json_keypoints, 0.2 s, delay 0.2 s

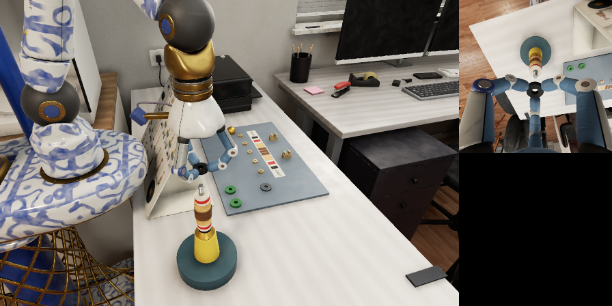R 340 -257 278, 0 0 -100, 68 73 0, 23, tips 0 -20 132, 17 9 132, -17 9 132. Base. Camera 284 -670 607, 21 79 -57, 96 -27 -1
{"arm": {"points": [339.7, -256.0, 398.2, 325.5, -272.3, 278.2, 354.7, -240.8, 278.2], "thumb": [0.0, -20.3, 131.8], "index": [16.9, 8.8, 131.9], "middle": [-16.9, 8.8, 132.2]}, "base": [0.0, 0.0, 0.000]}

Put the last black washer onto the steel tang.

{"arm": {"points": [339.7, -255.1, 389.0, 330.0, -266.5, 269.1, 349.2, -245.7, 268.9], "thumb": [0.0, -19.0, 130.9], "index": [13.2, 7.8, 129.8], "middle": [-13.6, 6.4, 130.2]}, "base": [0.1, 0.1, 0.000]}
